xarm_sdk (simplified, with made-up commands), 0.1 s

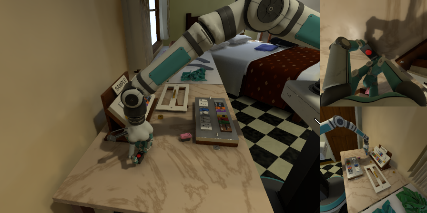R 714 133 812, 0 0 -100, -20 -98 0, 36, tips 0 -46 147, -20 7 90, 9 14 148, -8 13 148, 14 4 117. Base. Camera 541 583 1294, 17 -84 -51, -99 -17 -5
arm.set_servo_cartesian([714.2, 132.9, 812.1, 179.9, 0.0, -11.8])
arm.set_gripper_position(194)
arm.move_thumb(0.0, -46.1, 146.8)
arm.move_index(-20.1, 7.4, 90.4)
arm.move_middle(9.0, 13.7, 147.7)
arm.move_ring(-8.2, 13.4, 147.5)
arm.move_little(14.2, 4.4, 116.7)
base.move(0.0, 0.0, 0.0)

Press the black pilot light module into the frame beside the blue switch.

arm.set_servo_cartesian([714.1, 132.7, 811.8, 179.9, 0.0, -11.8])
arm.set_gripper_position(114)
arm.move_thumb(0.0, -39.4, 145.8)
arm.move_index(-19.6, 6.7, 92.8)
arm.move_middle(10.0, 10.7, 146.7)
arm.move_ring(-8.4, 9.6, 146.0)
arm.move_little(17.3, 6.1, 113.2)
base.move(0.1, 0.0, 0.0)
